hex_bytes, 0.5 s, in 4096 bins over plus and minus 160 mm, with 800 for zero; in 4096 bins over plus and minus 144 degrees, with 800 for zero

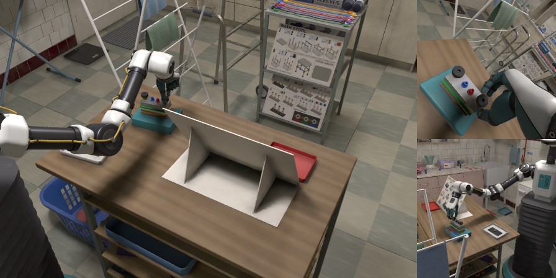R -165 861 1248, 0 100 -1, 3 1 100, 31, tips 15 23 125, 24 70 125, 6 70 125, -10 40 63, -22 40 58. Base. Camera 993, 0 65 76, 100 1 0

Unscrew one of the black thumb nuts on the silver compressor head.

7FF7FF80B7FC803B55ACC80080080080080080080080080080080081C8087F2815800800800
